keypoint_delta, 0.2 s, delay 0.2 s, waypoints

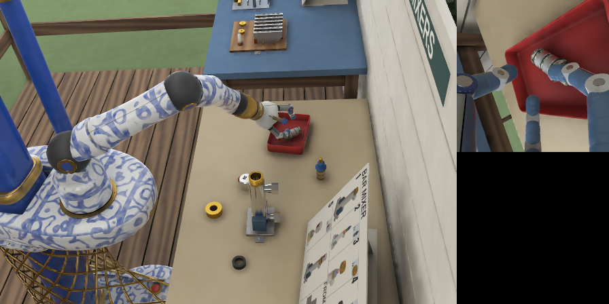R 67 1159 1350, 61 70 38, -70 70 -15, 41, tips 0 -28 146, 24 14 146, -25 14 146. Base. Camera 1227, -7 68 73, 99 11 0

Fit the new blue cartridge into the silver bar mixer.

R493445482502499498494504497t500500500i500500501m500500500 B500500500
